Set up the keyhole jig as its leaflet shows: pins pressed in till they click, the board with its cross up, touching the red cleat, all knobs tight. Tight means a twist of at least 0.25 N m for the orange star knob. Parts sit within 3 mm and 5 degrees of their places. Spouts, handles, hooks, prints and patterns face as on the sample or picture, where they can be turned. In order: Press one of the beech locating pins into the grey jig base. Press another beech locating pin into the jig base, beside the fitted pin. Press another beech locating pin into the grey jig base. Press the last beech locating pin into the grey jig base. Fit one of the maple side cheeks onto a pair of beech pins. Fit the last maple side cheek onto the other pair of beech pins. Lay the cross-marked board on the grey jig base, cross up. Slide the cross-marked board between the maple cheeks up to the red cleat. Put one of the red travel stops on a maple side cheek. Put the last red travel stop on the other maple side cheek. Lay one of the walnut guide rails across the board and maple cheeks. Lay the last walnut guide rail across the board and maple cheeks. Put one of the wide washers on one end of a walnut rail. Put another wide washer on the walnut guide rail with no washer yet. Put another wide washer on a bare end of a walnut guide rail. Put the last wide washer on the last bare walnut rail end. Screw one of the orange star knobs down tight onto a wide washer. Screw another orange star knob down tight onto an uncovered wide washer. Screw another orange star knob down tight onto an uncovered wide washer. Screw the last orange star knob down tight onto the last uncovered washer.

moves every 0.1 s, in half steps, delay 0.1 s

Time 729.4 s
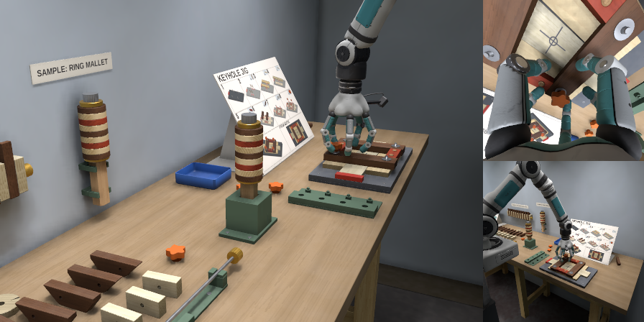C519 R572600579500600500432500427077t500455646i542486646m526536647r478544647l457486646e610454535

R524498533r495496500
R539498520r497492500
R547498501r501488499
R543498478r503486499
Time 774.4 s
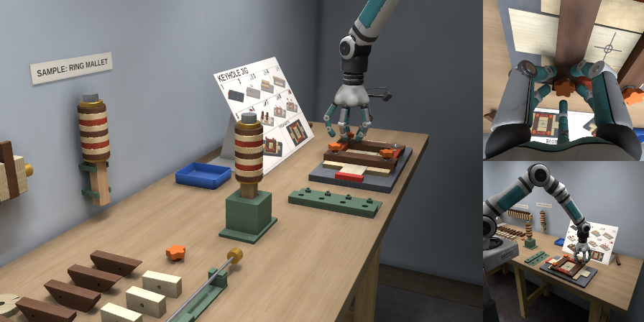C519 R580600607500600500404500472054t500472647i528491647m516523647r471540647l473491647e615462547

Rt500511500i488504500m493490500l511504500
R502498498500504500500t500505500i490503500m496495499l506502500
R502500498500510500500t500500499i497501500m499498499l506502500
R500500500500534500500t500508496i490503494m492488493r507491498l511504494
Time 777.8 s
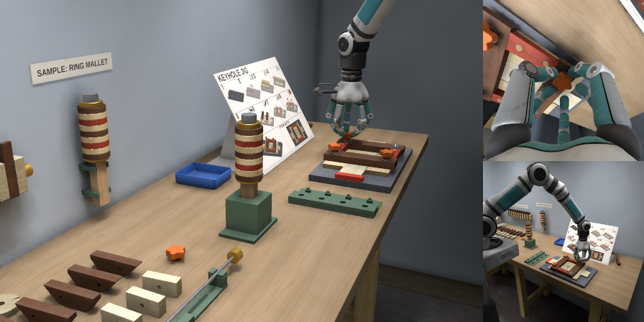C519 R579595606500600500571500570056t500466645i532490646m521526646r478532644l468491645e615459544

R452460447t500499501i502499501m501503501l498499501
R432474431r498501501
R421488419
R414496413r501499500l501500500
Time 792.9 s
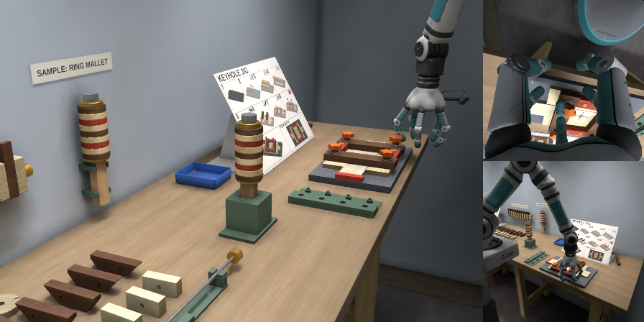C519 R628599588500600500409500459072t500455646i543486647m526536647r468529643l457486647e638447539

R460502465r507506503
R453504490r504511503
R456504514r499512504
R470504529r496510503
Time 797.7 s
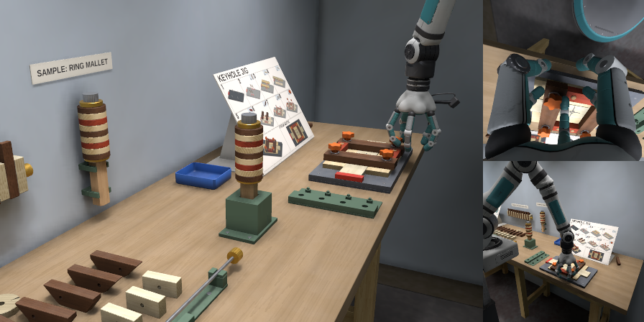C519 R618600586500600500409500458071t500455646i543486647m526536647r480536646l457486647e633448540

R494500511r494508502
Rr495505501
Rr496502500
R500498500500502500500t500501500i498500500m499499500r497496499l502501500
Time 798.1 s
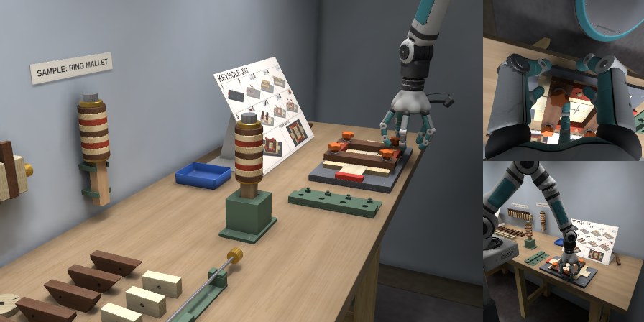C519 R617600588500600500409500459078t500455646i543486647m526536647r474544648l457486647e632449540

R493496503500508500500t500505500i495501500m497496500r501491499l505502500
R484496507500518500500t500508500i492502500m495493500r498497499l508503500
R477494514500530500500t500510500i490503500m494491500l510503500
R472494515500536500500t500511500i489504500m493491500r497500500l511503500
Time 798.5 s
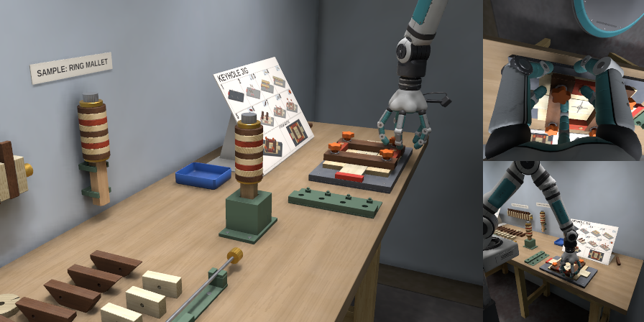C519 R615600589500600500406500467068t500462646i537488647m523532647r473539647l463488647e632449541

R478496510500528500500t500511500i489504500m493490500l511503500
R487498505502516500500t500511500i489504500m493490500l511504500
Rt500511500i489504500m493490500l511504500
R500498498500502500500t500511500i488504500m493490500l512504500
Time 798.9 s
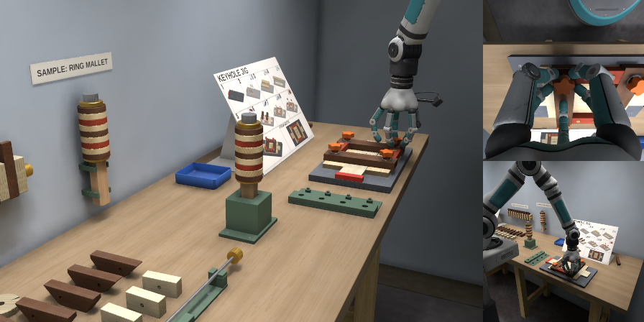C519 R611599591500600500401501484048t500477647i523493647m514519647r471540647l477493647e629450541

R502498498500508500500t500503499i495501498m496495498r505494499l505502498
R500498500500518500500t500508494i488503492m492488491r511485496l512504492
R500500500500548500500t500514490i480506486m487481484r516478492l521506485
R500498500500580500500t500515491i480507486m486480484r514480492l522506485
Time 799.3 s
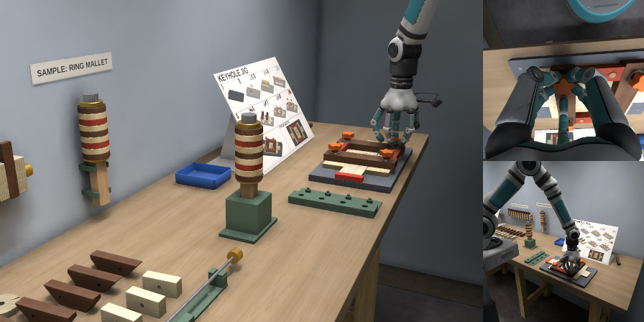C519 R611600591501600500400501502031t500482645i517494645m511516646r481527643l481495646e629450541

R500494500502598500500t500515491i479508485m485480483r510486493l524506484
R500494500502606500500t500515491i478508485m485478482l525505483
R500494500502608500500r502496498
R500494502500608500500
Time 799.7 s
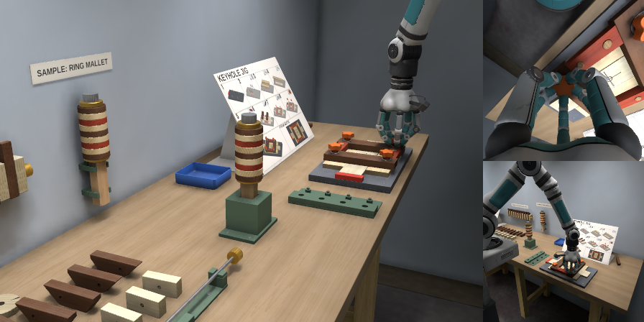C519 R611600591501600500429501570023t500483644i517495644m511516645r487517639l482496645e629450541

R502494502500608500500
R502494500502610500500
R502494500502610500500
R502494500502608500500l525502484
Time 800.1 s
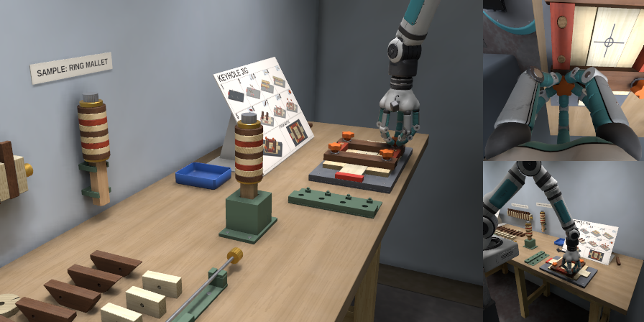C519 R611600591500600500500500600023t500482644i517494645m512515645r488518639l482497645e629450541

R502494500500608500500
R502494502500606500500i479510485m481480482r500494497l525500484
R502494502502590500500i479512485m480481482l524498485
R502494502502566500500l524496486
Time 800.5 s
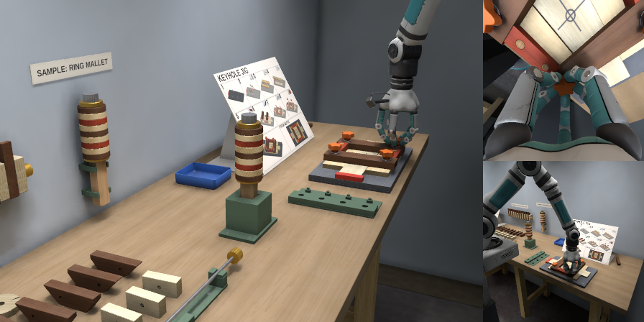C519 R611600591500600499561500579024t500482645i517491645m515513645r490519639l483499644e629450541

R500494502500538500500i479514485m478483483r497493498l524495486
Ri479515485m476483482r497492498l524493486
hold
Ri479517484m475484482r496491497l524491486
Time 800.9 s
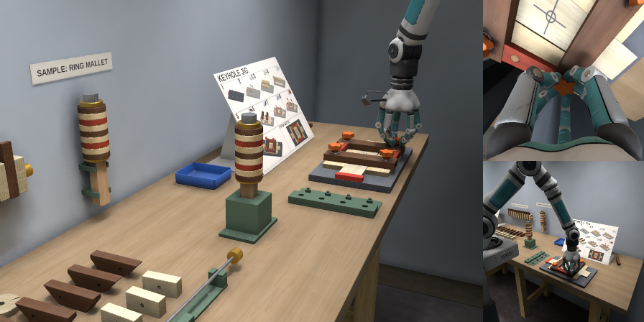C519 R611600591500600499576500565025t500482645i518491645m516513646r491520639l483499644e629450541

Rt500512493i483509489m483485487r497493498l519496489
R502492502t500504498i494505497m493495496r499498499l507498497
Rt500499500i500500501m501500500r500501500l499500500
Ri500501500m500501500
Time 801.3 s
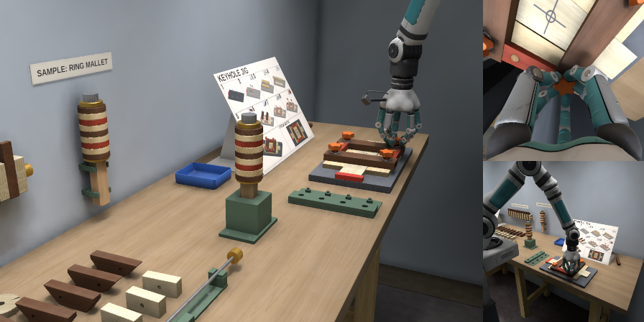C519 R611600591500600499577500564027t500480645i519490646m518513646r491520639l482499645e629450541

R499492504502504500500i500501499r499501500
Rt500500499i501501499m499501500l499499500
Rt500498499i503501499m500503499r498502500l498498499
R502486502t500493500i509500500m503510500r493507503l491494500
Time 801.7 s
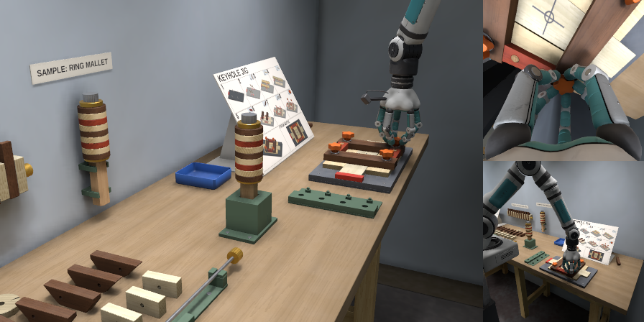C519 R611599591500600500578500563030t500477646i520489646m518514646r490521639l480499645e629450541

R502472500t500487500i515499500m504513500r488512505l485490501
R502444498t500483500i515498501m505514501r485515506l480488501
R501418496t500486501i513497501m505512501r486515504l485492501
R501400496t500490501i511497501m506511501r488513502l489496501
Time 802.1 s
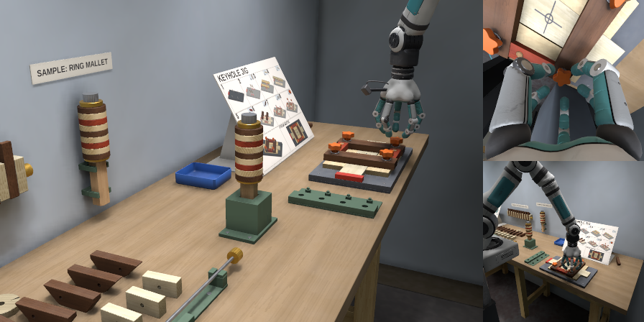C519 R611588591500600500578500563066t500459646i536488646m523530646r475537646l461488646e632444534

R501398496t500493501i509497501m505509500r491510501l493498501
R502418498m504506500r495506500
R502446498i504499500r498502500
R500474500r500499500
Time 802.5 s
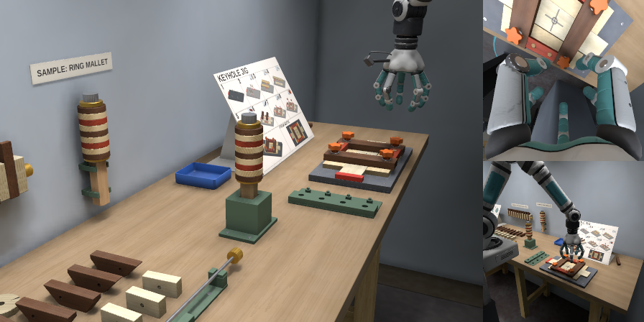C519 R611572591500600500578500563085t500453647i544485647m528538647r467546646l455486647e636438524

R500492500r501498500
Rr502498500
Rr502498500
Rr502498500
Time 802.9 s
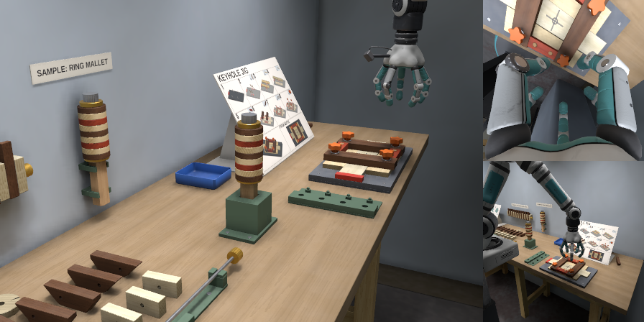C519 R611570591500600500578500563084t500453647i546485647m528538647r468544646l455486647e636437522

Rr502497500
hold
Rr502497500
hold
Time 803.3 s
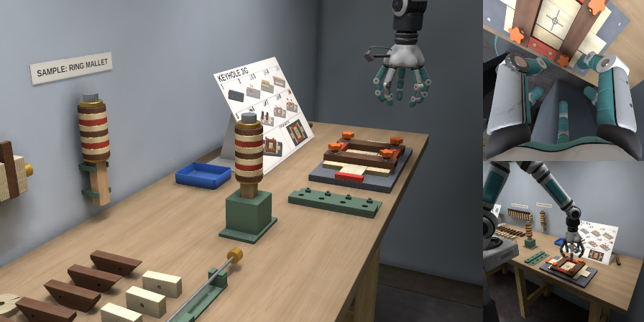C519 R611570591500600500578500563082t500453647i546485647m528538647r470541646l455486647e636437522

Rr502497500
